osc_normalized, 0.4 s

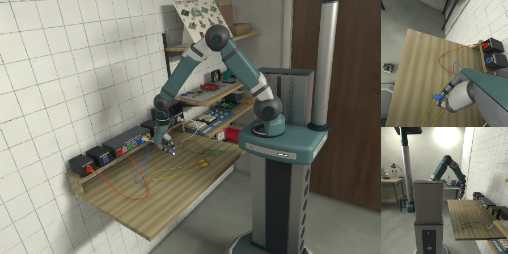R 260 -387 983, -42 29 -86, 65 -57 -51, 0, tips 15 38 124, 16 56 126, 6 45 63. Base. Camera 1056 431 1589, -69 -60 -40, -61 78 -11

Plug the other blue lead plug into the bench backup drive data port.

[0.027, -0.030, -0.010, -0.177, -0.178, -0.390, 1.00, 0.000, 0.000, 0.000, 0.000, 0.000, 0.000, 0.000, 0.000, 0.000, 0.000, 0.000, 0.000]
